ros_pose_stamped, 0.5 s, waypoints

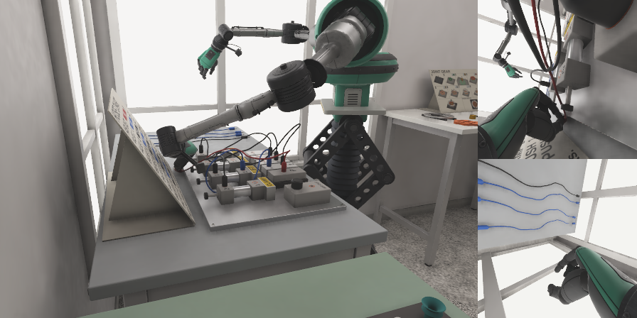R 591 -330 265, 31 -69 -65, 53 69 -48, 15, tips 15 26 124, 15 68 125, 6 44 74, -10 40 66, -21 39 59. L 507 302 21, 47 -42 -78, 34 90 -28, 0, tips 15 -40 121, 17 -52 122, 6 -43 72, -10 -40 64, -21 -39 57. Base. Camera 141 1215 365, 18 -93 -31, -98 -19 0
right_pose: {position: {x: 0.5913, y: -0.3296, z: 0.2647}, orientation: {x: 0.208, y: 0.885, z: -0.332, w: 0.252}}
right_gripper: {position: 0.0145}
right_thumb: {thumb_x: 0.0151, thumb_y: 0.0262, thumb_z: 0.1245}
right_index: {index_x: 0.0153, index_y: 0.0676, index_z: 0.1254}
right_middle: {middle_x: 0.0062, middle_y: 0.0438, middle_z: 0.0744}
right_ring: {ring_x: -0.0098, ring_y: 0.0399, ring_z: 0.0658}
right_little: {little_x: -0.0212, little_y: 0.0389, little_z: 0.0592}
left_pose: {position: {x: 0.5065, y: 0.3019, z: 0.0208}, orientation: {x: 0.125, y: 0.935, z: -0.185, w: 0.275}}
left_gripper: {position: 0.0000}
left_thumb: {thumb_x: 0.0149, thumb_y: -0.0404, thumb_z: 0.1210}
left_index: {index_x: 0.0169, index_y: -0.0522, index_z: 0.1222}
left_middle: {middle_x: 0.0064, middle_y: -0.0434, middle_z: 0.0717}
left_ring: {ring_x: -0.0095, ring_y: -0.0404, ring_z: 0.0639}
left_little: {little_x: -0.0212, little_y: -0.0393, little_z: 0.0574}
base: {forward: 0.0000, left: 0.0000, turn_left: 0.000}

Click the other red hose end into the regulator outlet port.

right_pose: {position: {x: 0.5912, y: -0.3297, z: 0.2650}, orientation: {x: 0.208, y: 0.885, z: -0.332, w: 0.252}}
right_gripper: {position: 0.0147}
right_thumb: {thumb_x: 0.0147, thumb_y: 0.0257, thumb_z: 0.1241}
right_index: {index_x: 0.0149, index_y: 0.0674, index_z: 0.1253}
right_middle: {middle_x: 0.0061, middle_y: 0.0439, middle_z: 0.0746}
right_ring: {ring_x: -0.0099, ring_y: 0.0400, ring_z: 0.0658}
right_little: {little_x: -0.0209, little_y: 0.0389, little_z: 0.0592}
left_pose: {position: {x: 0.5068, y: 0.3044, z: 0.0146}, orientation: {x: 0.116, y: 0.935, z: -0.198, w: 0.271}}
left_thumb: {thumb_x: 0.0158, thumb_y: -0.0371, thumb_z: 0.1227}
left_index: {index_x: 0.0170, index_y: -0.0553, index_z: 0.1232}
left_middle: {middle_x: 0.0064, middle_y: -0.0435, middle_z: 0.0662}
left_ring: {ring_x: -0.0095, ring_y: -0.0404, ring_z: 0.0583}
left_little: {little_x: -0.0206, little_y: -0.0401, little_z: 0.0530}
